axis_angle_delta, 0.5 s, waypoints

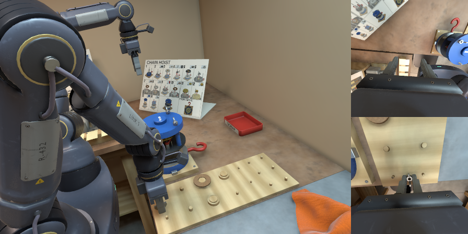R 308 -105 26, 0 0 -100, 1 -100 0, 15. L 370 346 314, 0 0 -100, 1 -100 0, 62. Base. Camera 300 -563 525, 19 87 -45, 95 -28 -16

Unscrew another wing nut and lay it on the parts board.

right position: 0.0 0.0 0.4; rotation: -0.13 0.97 -0.21 0.1; gripper: 3.0
left position: 0.0 0.0 0.0
base: 0.0 0.0 0.0
